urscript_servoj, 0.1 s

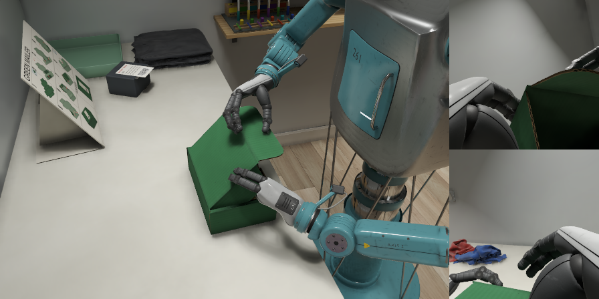R joints 25 36 -52 133 5 -46 87, 405 8 206, 14 79 -60, 96 2 26, 50, tips 16 15 124, 21 80 126, 4 80 125. L joints 6 38 -37 100 11 25 57, 439 93 125, 36 -87 -33, -70 -2 -71, 54, tips 15 -13 124, 21 -83 125, 4 -83 125. Torso joints 309. Base. Camera 640 700 722, -19 -76 -62, -97 25 -1
servoj([0.4442, 0.6306, -0.9134, 2.3274, 0.0880, -0.7997, 1.5127]) # right
rq_move(121) # right
set_thumb([0.016, 0.015, 0.124]) # right
set_index([0.021, 0.080, 0.126]) # right
set_middle([0.004, 0.080, 0.125]) # right
servoj([0.1055, 0.6618, -0.6447, 1.7415, 0.1929, 0.4314, 0.9974]) # left
rq_move(110) # left
set_thumb([0.015, -0.013, 0.124]) # left
set_index([0.021, -0.083, 0.125]) # left
set_middle([0.004, -0.083, 0.125]) # left
set_torso([0.309])
set_base([0.000, 0.000, 0.0000])

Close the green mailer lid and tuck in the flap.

servoj([0.3484, 0.6141, -0.9093, 2.2906, -0.0881, -0.6880, 1.4812]) # right
rq_move(118) # right
set_thumb([0.015, 0.013, 0.124]) # right
set_middle([0.003, 0.080, 0.125]) # right
servoj([0.1086, 0.6669, -0.6475, 1.7447, 0.1930, 0.4277, 1.0019]) # left
rq_move(150) # left
set_thumb([0.015, -0.023, 0.123]) # left
set_index([0.021, -0.075, 0.125]) # left
set_middle([0.004, -0.079, 0.125]) # left
set_base([0.000, 0.000, -0.0001])
